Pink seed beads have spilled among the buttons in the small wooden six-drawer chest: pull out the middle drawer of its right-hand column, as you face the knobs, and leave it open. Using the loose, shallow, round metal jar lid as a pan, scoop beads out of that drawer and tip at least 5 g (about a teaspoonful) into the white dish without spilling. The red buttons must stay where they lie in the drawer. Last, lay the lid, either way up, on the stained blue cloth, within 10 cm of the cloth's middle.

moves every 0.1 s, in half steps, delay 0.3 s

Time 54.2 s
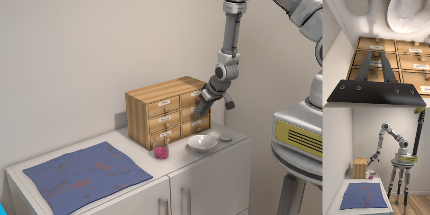C523 R531651576467582547418500443027e565515534

hold
R502500500500500500495
hold
hold
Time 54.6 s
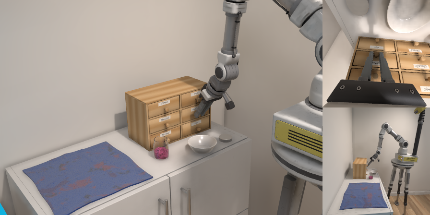C523 R531651576467582547418500443017e565515534

R502500502
R502500502500500500495
hold
hold
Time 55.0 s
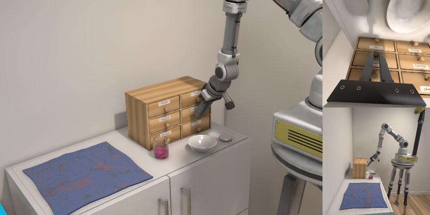C523 R531651576467582547418500443015e565515534

R512500490
R520500477
R530500464
R532500458
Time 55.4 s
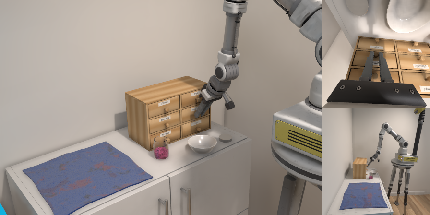C523 R531651575467582547418499443015e565515534

R538500451
R540500449
R538500449
R535500455
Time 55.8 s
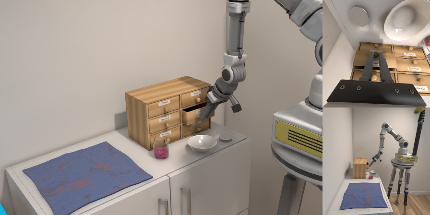C523 R537651567466582547418499443015e566514533

R530500460
R525500467
R517500480
hold
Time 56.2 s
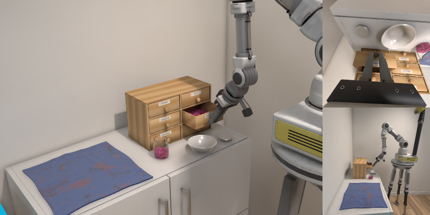C523 R544651558466582547418499443015e565514533

hold
hold
hold
hold
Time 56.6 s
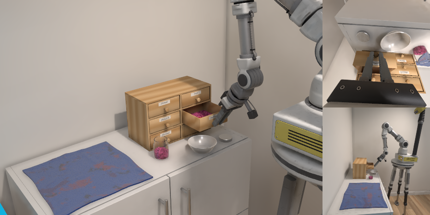C523 R546651555467582547418499443015e565514533

R502500502500502498519
hold
hold
hold
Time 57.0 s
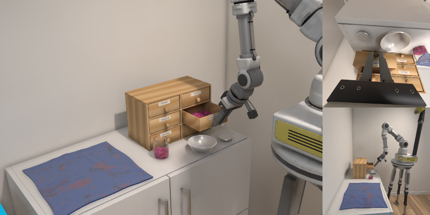C523 R546651555467582547418500443022e565514533

R502500498498498500515
R515500492492494497500
R530500488487488492522
R541506498490478497500
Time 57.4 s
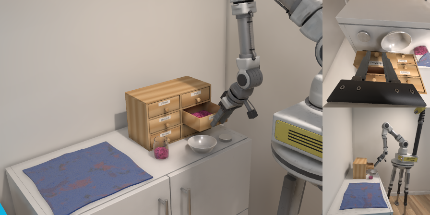C523 R546651555467582547418500443048e565514532

R543514510497468504500
R543522523504458513500
R536522528510450518500
R532520527513446522500
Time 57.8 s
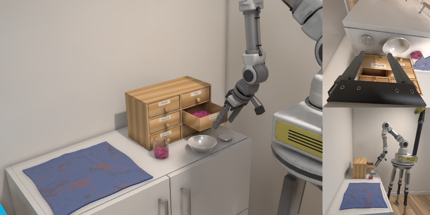C523 R553652555463585538426498432070e574513539

R529518524515446524500
R523518520513448524500
R518518517513452522500
R510522516512458518500
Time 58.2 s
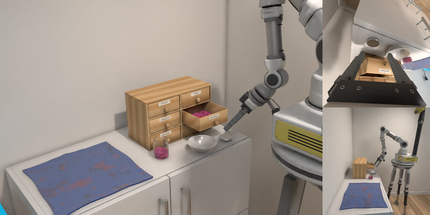C523 R560657560441576527454497411070e593523554

R502526512508466513500
R497518508505480509500
R498508502
hold
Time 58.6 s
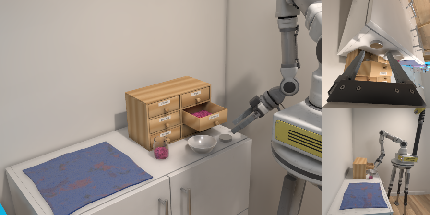C523 R562660563427567515480499402070e603531559

hold
hold
R486516502500500500497
R471532504
R465538503500500500497
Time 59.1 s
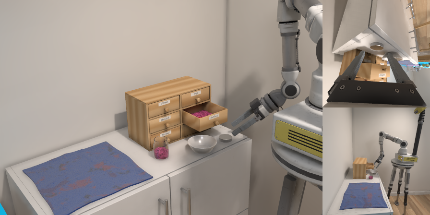C523 R562662564424565511486500401070e605536561

R469532504
R479524503500500498497
R486516502
R494508501500500500500
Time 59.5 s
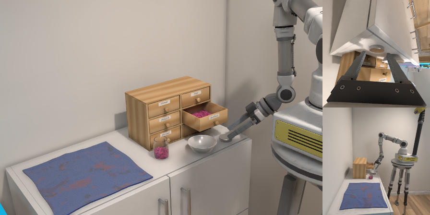C523 R557668564424564511486500401064e601542563

hold
hold
R500500500500500500497
hold
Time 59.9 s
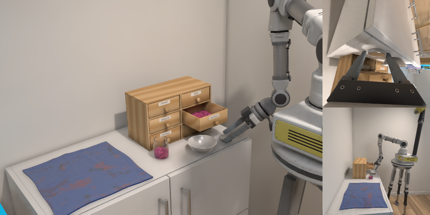C523 R554670565425565511486500401061e600544563

R500500500500500500497
hold
R500500498500500500497
hold
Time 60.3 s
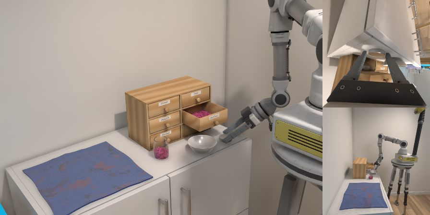C523 R554671565425565511486500401055e600544563

R500500500500500500497
hold
R500500500500500500497
hold
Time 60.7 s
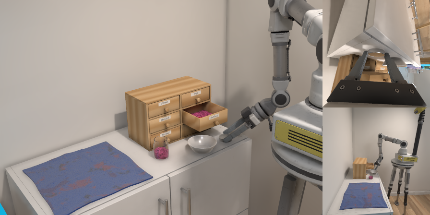C523 R554671565425565511486500401050e600544563

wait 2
R513480484499498492500
R525458469499498482500
R530440460502494470500
R526434459506492458500
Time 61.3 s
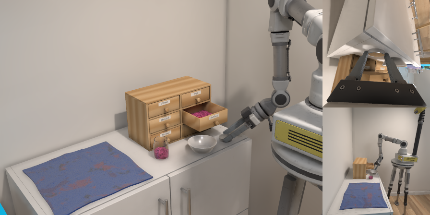C523 R555670564426566511486500401050e600542563

R519424466512488449500
R509412477514484443500
R503408492519480442500
R495406503521476440500
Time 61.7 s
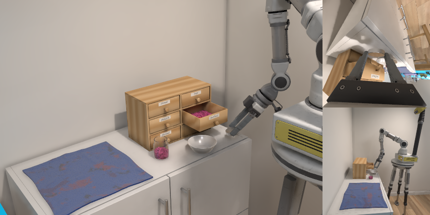C523 R560656556444582511492507401050e590518550

R488410514523476439500
R482412528523476439500
R472420542525476439500
R466422556525476439500
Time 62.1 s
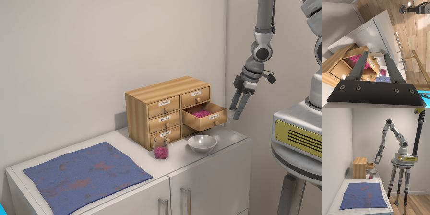C523 R560638556479596517512520403050e584495523

R457434556523476439500
R454442562523478439500
R451454570523478439500
R447466573525478439500
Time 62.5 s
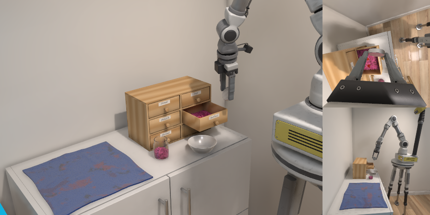C523 R553623565514594532537525411050e583492518

R444480579525476439500
R444490581525476441500
R444498581523476443500
R446506577522478447500
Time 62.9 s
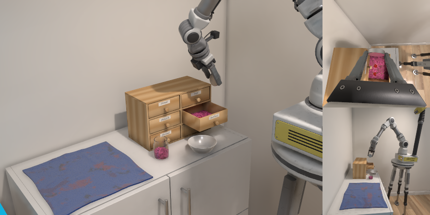C523 R544616577540578548557520420050e570499520

R456516562519482454500
R465524545515486466500
R477522521509490481500
R484516502
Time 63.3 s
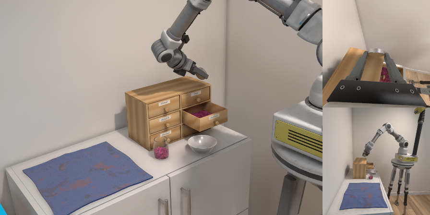C523 R533616594557549566574504433050e548524523

R488510488502498498500
R488508486
R486510484
R486512484
